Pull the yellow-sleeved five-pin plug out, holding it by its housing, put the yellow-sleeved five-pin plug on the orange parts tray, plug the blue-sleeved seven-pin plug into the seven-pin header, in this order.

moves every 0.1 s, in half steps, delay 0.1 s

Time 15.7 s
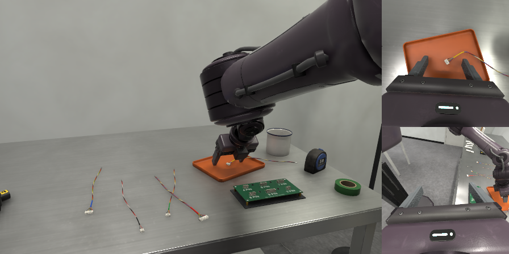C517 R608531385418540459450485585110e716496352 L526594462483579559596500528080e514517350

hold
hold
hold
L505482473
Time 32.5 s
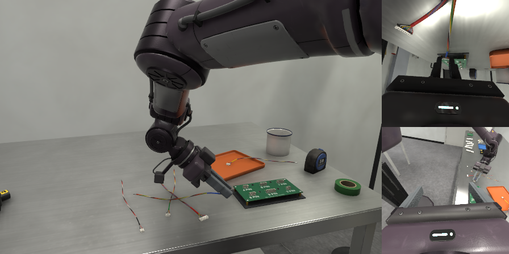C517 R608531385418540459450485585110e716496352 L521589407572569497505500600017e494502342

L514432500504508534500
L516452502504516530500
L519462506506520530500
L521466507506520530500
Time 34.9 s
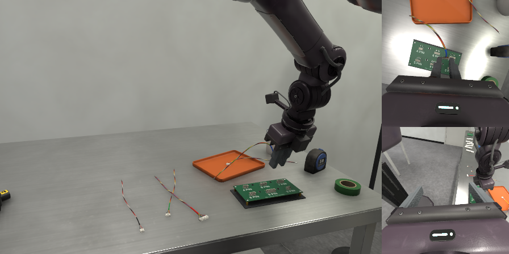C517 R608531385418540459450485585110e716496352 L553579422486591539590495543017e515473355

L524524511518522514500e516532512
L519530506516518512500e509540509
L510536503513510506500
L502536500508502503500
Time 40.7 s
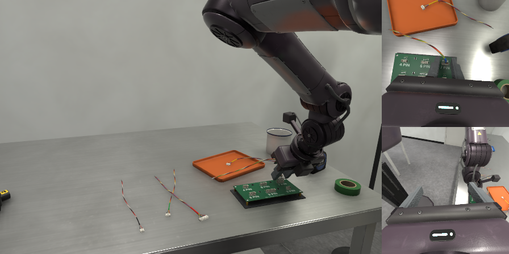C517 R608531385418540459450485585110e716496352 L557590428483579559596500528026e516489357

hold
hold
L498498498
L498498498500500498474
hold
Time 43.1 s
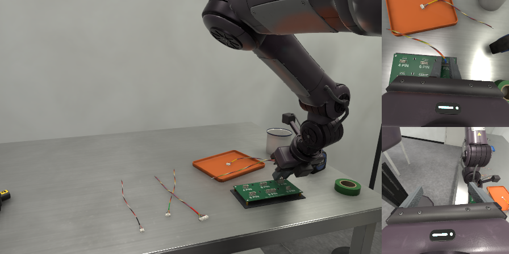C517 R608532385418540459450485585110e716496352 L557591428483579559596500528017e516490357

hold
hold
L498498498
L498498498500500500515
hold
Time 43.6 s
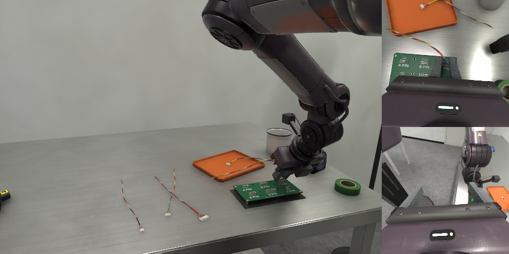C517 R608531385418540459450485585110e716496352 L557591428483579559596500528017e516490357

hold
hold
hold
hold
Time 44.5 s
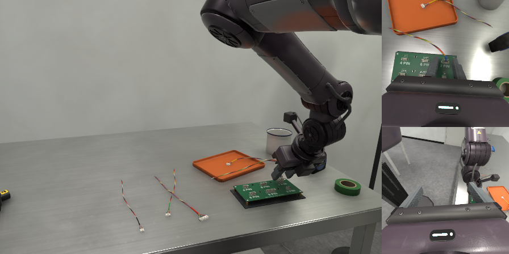C517 R608531385418540459450485585110e716496352 L558588425483579559596500528032e515489357

L517462427e491478495
L519466425
L519472429
L515478444
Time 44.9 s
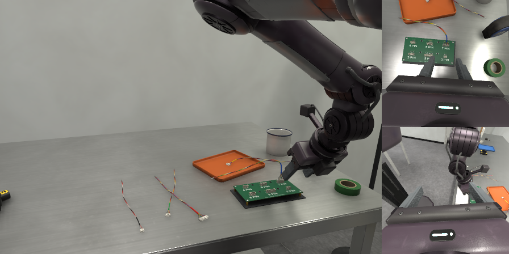C517 R608531385418540459450485585110e716496352 L562581410483579559596500527050e512484355

L511486458
L505494475
hold
hold
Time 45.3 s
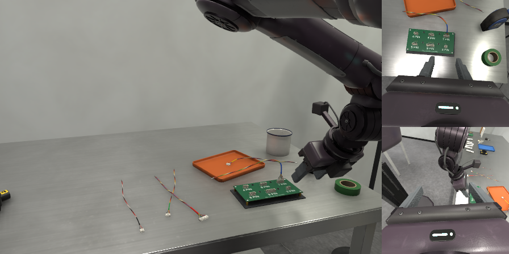C517 R608531385418540459450485585110e716496352 L565578403483579559596500528050e513484356

L500498498
L500498498502500500500
hold
hold
hold
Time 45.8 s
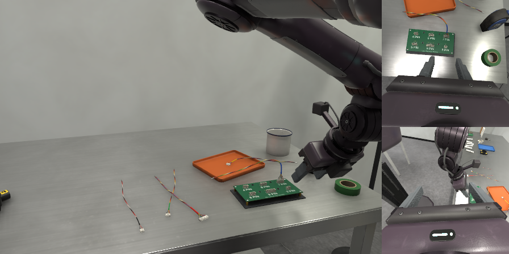C517 R608531385418540459450485585110e716496352 L565578403483579559596500528050e513484356

hold
hold
hold
hold
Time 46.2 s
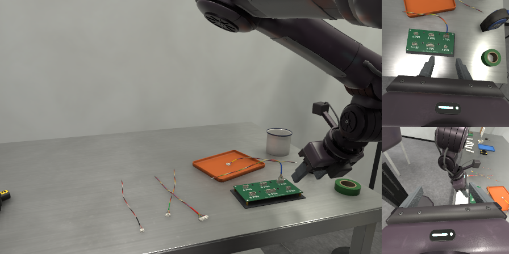C517 R608531385418540459450485585110e716496352 L565578403483579559596500528050e513484356

hold
hold
hold
hold
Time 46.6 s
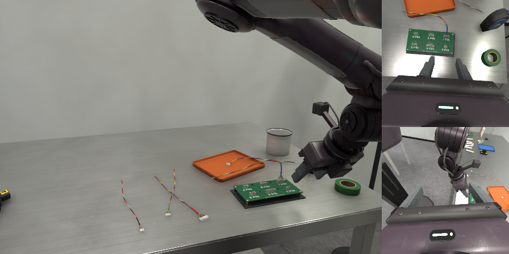C517 R608531385418540459450485585110e716496352 L565578403483579559596500528050e513484356

done
